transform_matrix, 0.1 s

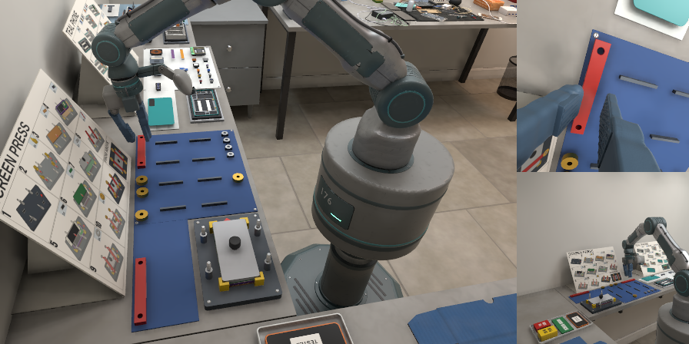R 567 -330 54, -14 6 -99, -95 28 15, 24. Base. Camera 754 540 657, -41 -65 -64, -87 49 6
matrix: -0.283 -0.948 -0.143 0.567 -0.959 0.278 0.058 -0.330 -0.016 0.153 -0.988 0.054; gripper: 0.024
base: 0.000 0.000 0.000

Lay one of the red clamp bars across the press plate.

matrix: -0.286 -0.948 -0.139 0.568 -0.958 0.281 0.051 -0.329 -0.009 0.148 -0.989 0.032
